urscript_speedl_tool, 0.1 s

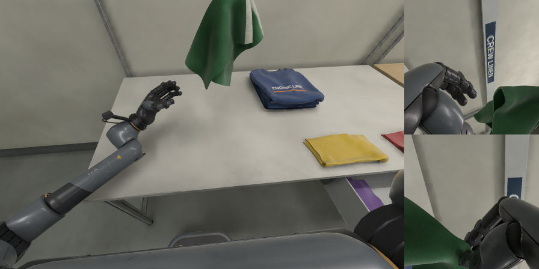R 50 57 444, 69 70 18, -25 -1 97, 3, tips 19 33 123, 24 53 126, 6 52 125, -13 48 121. L -97 301 399, 90 -42 -7, -5 5 -100, 57, tips 17 -10 124, 27 -83 125, 6 -84 125, -16 -84 121. Base. Head -5 52. Camera 1365, 0 79 61, 100 0 0

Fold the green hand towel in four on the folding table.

speedl(in_tool([-0.003, -0.007, -0.006, 0.00, 0.00, 0.00]), a=5) # right
rq_move(255) # right
set_thumb([0.000, 0.000, 0.000]) # right
set_index([0.000, 0.000, 0.000]) # right
set_middle([0.000, 0.000, 0.000]) # right
set_ring([0.000, 0.000, 0.000]) # right
speedl(in_tool([-0.008, -0.001, 0.018, -0.04, 0.10, -0.11]), a=5) # left
rq_move(121) # left
set_thumb([-0.001, -0.062, 0.000]) # left
set_index([-0.002, 0.054, 0.000]) # left
set_middle([0.000, 0.051, 0.000]) # left
set_ring([0.002, 0.054, 0.000]) # left
set_base([0.000, 0.000, 0.00])
set_head([0.00, 0.00])
